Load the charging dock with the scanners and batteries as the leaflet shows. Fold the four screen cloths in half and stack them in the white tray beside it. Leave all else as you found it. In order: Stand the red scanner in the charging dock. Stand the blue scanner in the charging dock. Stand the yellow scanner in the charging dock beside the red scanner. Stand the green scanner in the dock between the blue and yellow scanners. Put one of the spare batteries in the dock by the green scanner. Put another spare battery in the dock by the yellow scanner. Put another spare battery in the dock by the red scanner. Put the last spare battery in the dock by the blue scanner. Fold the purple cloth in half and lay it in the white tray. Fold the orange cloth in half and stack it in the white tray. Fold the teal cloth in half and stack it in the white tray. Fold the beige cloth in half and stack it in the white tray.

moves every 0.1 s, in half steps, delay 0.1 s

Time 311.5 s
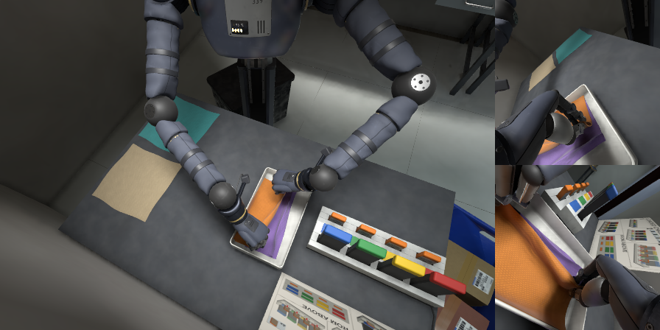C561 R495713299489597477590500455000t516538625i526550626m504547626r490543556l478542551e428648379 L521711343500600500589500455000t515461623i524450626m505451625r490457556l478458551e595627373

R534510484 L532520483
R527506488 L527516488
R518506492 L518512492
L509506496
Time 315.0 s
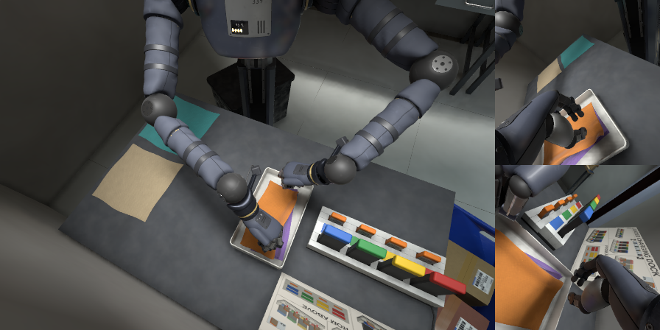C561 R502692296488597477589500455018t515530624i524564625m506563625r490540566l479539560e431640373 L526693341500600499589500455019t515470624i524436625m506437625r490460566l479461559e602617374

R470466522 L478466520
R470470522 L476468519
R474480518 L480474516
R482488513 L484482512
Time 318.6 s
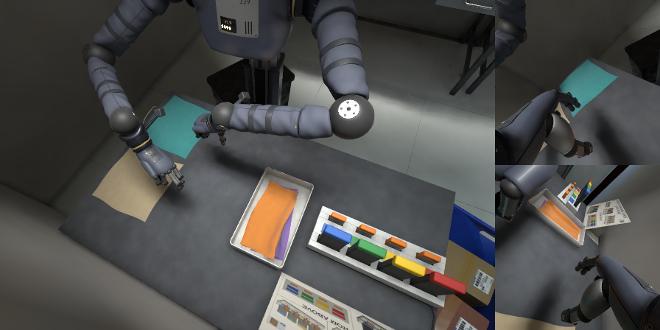C561 R427687344490599486579500439080t515499624i524594625m506594625r490540566l479539560e371639431 L460687383500600500579500439071t515496624i524411625m506411625r490460566l479461559e549616343

R457510570505496496500e464472567 L450510580499496502500
R458514573506496497500 L452510579499494502500
R462514575506496497500 L454512580502494501500
R464516574506494497500 L458514582502496501500
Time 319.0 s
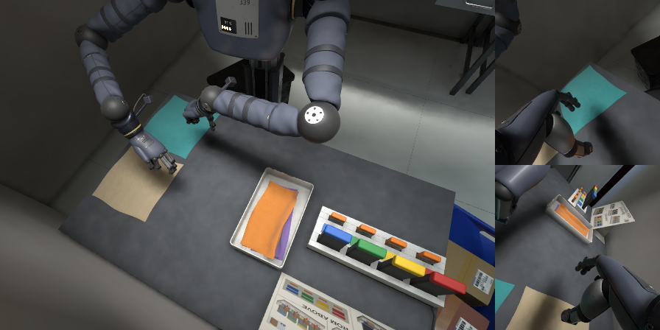C561 R417690361493599490581500442080t515499624i524594625m506594625r490540566l479539560e364634446 L448690403500600500582500442071t515496624i524411625m506411625r490460566l479461559e534622345

R467518573505494496500 L460516583499496502500
R467522573505496496500 L460520583499496502500
R468524576506496497500 L460522583500496500500
R469528574506496497500 L462526582500496500500e452574563
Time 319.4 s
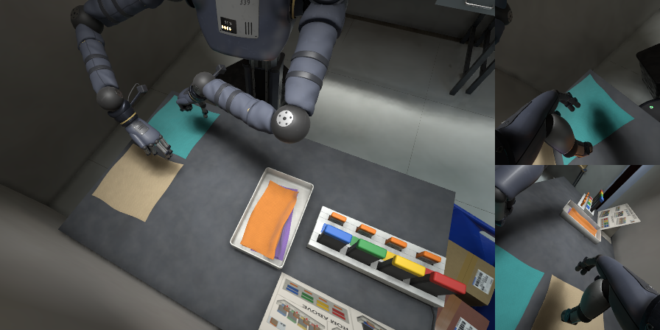C561 R410694377496600493583500445080t515499624i524594625m506594625r490540566l479539560e360627460 L439694420500600500583500445071t515496624i524411625m506411625r490460566l479461559e519632352

R470532572506494497500 L463530580499494502500e471600582
R472538569506494497500 L464536578499494502500e484610596
R475544564506494497500 L465544572499494502500e493604605
R478558549 L470558559e507594609
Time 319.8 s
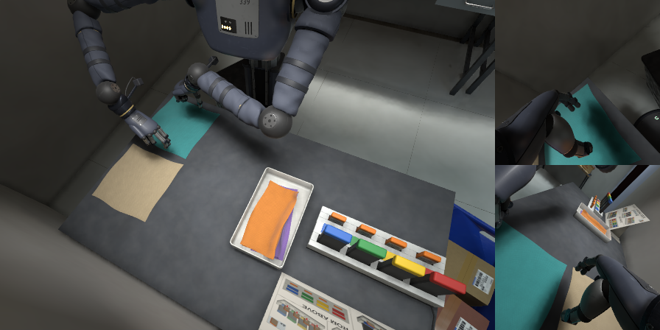C561 R403701393499600498586500448080t515499624i524594625m506594625r490540566l479539560e359620470 L431700437500600500585500448071t515496624i524411625m506411625r490460566l479461559e512651368

R483568536504496497500 L475570546500496500500e518580605
R490560522 L486564526e519556579
R495544509 L493548512e509522534
R499530502 L498534504e503504506
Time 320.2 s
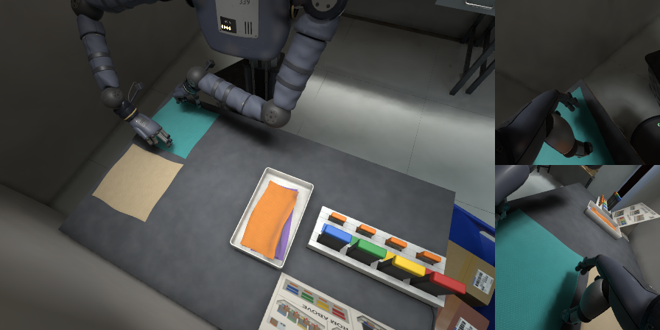C561 R400714400501600500587499450080t515499624i524594625m506594625r490540566l479539560e359622473 L426713446501600500587500450071t515496624i524411625m506411625r490460566l479461559e514667389

R502522501 L500524500e502502501
R500512500 L501514498e504502502
R500504500 Le503500499
hold
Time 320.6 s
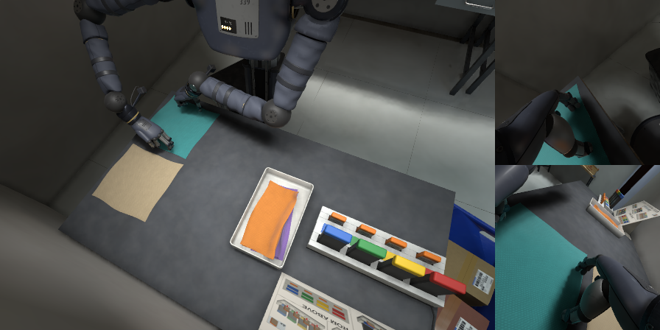C561 R400718400501600500587499450080t515499624i524594625m506594625r490540566l479539560e360625472 L426718446500600500587500450071t515496624i524411625m506411625r490460566l479461559e514668390

hold
R502504501 L500504500e498496495
R503508504 L500508500e495494493
R503510504 L500510500e497496494
R499508502 L500506500e499498497
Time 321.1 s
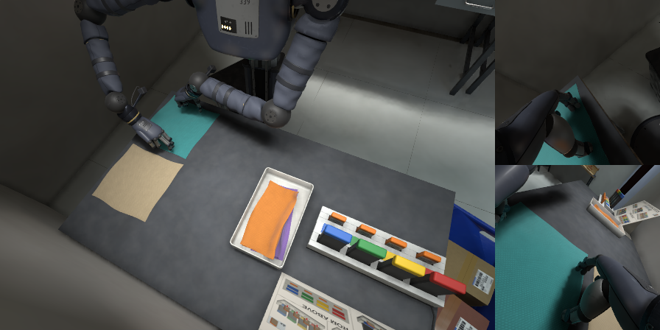C561 R400719400500600500587499450080t515499624i524594625m506594625r490540566l479539560e360626472 L426719446500600500587500450071t515496624i524411625m506411625r490460566l479461559e513667389

R499506502 L501506498
Lm500500501
Lt500499500
Rm500501501
Rt500505500i500495500m500495501 Lt500496500i500504500m500504500
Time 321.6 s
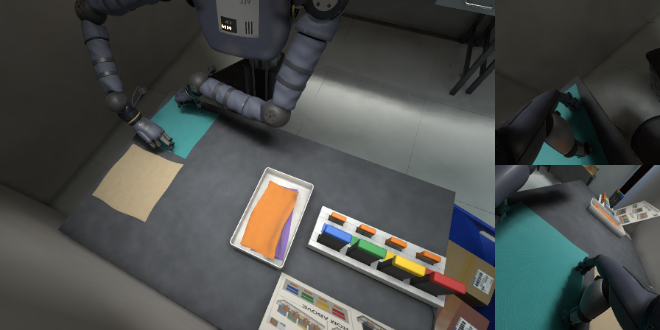C561 R400719400501600499587499450080t515499624i524594625m506594625r490540566l479539560e361626472 L426719446499600500587501450071t515496624i524411625m506411625r490460566l479461559e513667389

Lt500495500i500505500m500505500
Rt500505500i500495500m500495500 Li500505500
Rt500506500i500495500 Lt500495500i500505500m500505500
Rt500506500i500495500m500495500 Lt500495500i500505500m500505500
Rt500507500i500495500m500499500 Lt500495500i500505500
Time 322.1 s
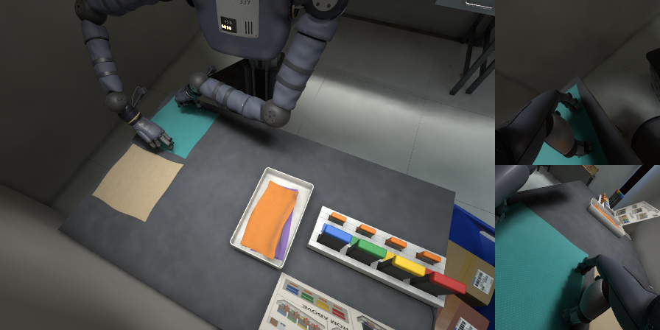C561 R400719400501600499587499450075t515501624i524588625m506593625r490540566l479539560e361626472 L426719446499600500587501450066t515494624i524415625m506413625r490460566l479461559e513667389

Rt500507500i500495500 Lt500495500i500505500m500499500
Rt500507500i500495500 Lt500495500i500505500m500499500
Rt500507500i500495500 Lt500495500i500505500
Rt500507500 Lt500495500
Rt500507501i499495500 Lt501495500
Rt500507501 Lt501495500
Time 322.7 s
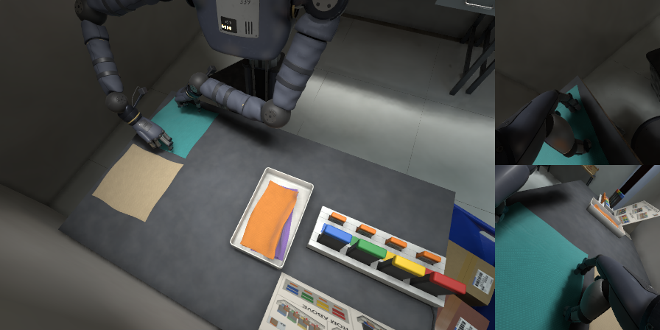C561 R400719400501600499587499450068t515505624i524584625m506593625r490540566l479539560e361626472 L426719446499600501587501450060t514491624i524417625m506414625r490460566l479461559e513667389

Ri500495500 Lt501500500i500501500
Rt500505500i500495500 Lt501495500i499503500m500502500
Ri500495500m500499500 Lt501491500i499505500m500505500r500500498l500500498
Rt501500500i500495500 Lt501488500i499506500m500506500r500500497
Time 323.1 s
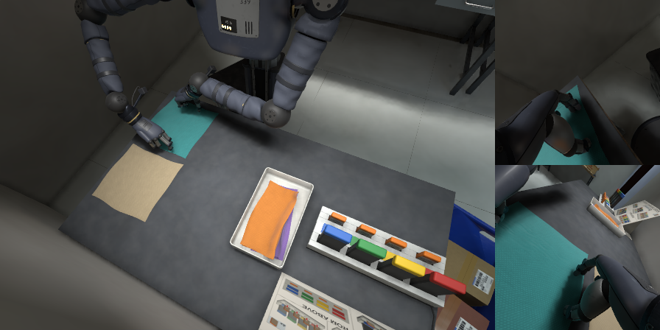C561 R400719400500600499587500450065t515507624i524580625m506594625r490540566l479539560e360626472 L426719446499600501587501450060t515490624i524417625m506414625r490460566l479461559e513667389

Ri500495500 Lt501489499i499507499l501500497
Ri500495500 Lt501489499i500507500m500504500r500500497
Rt500501500i500494500 Lt501490498i500507499m500504499r500500497l501499498
Lt501492499i500507500m500506499l500500498
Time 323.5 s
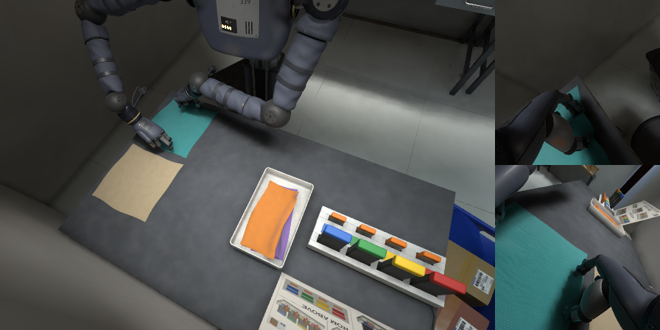C561 R401719400500600499587499450065t515506624i524578626m506593625r490540566l479539560e361626472 L426719446500600500587501450047t515482624i523422625m506419625r490460563l479461557e513667389

Ri500499499m500499500 L503506499t501494499i500507499m500506499r500500497l500500498
Rt500506500i499497499m500497500r500500499l500500499 Lt500495500i500508500l500500498
Rt501511500i499494499m500495500r500500497l500500497 Lt500496500i500508499m500503500r500499497l500499498
Rt501513500i499494500m500494500 Lt500496500i500508499m500503500l500499498
